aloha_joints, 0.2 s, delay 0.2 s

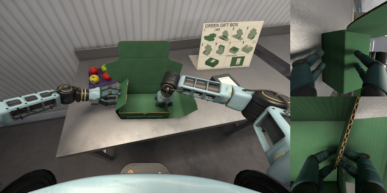R joints 67 35 -85 102 -117 83 -23, 466 -101 17, 14 0 -99, 2 -100 0, 0, tips 19 -8 127, 19 5 126, -19 8 127, -19 -5 127. L joints 70 70 -100 102 -20 33 -107, 474 159 80, 26 -87 -43, 1 -44 90, 71, tips 18 44 131, 19 -43 131, -19 -43 131, -19 50 130. Torso joints 671. Base. Head 0 54. Camera 125 1 561, 59 0 -81, 0 -100 0
[1.224, 1.227, -1.744, 1.785, -0.355, 0.583, -1.862, 0.64, 0.018, 0.044, 0.131, 0.019, -0.043, 0.131, -0.019, -0.043, 0.131, -0.019, 0.050, 0.130, 1.172, 0.611, -1.488, 1.781, -2.048, 1.440, -0.410, 0.00, 0.019, -0.008, 0.127, 0.019, 0.005, 0.126, -0.019, 0.008, 0.127, -0.019, -0.005, 0.127, 0.671, 0.000, 0.000, 0.000, 0.002, 0.943]

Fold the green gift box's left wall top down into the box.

[1.934, 0.997, -2.364, 2.064, -1.518, 0.280, -0.511, 0.64, 0.018, 0.044, 0.131, 0.019, -0.044, 0.131, -0.019, -0.044, 0.131, -0.019, 0.049, 0.131, 1.162, 0.609, -1.495, 1.775, -2.060, 1.426, -0.405, 0.00, 0.019, 0.008, 0.118, 0.019, -0.020, 0.110, -0.018, -0.021, 0.107, -0.018, 0.022, 0.108, 0.672, 0.000, 0.000, 0.000, 0.003, 0.943]
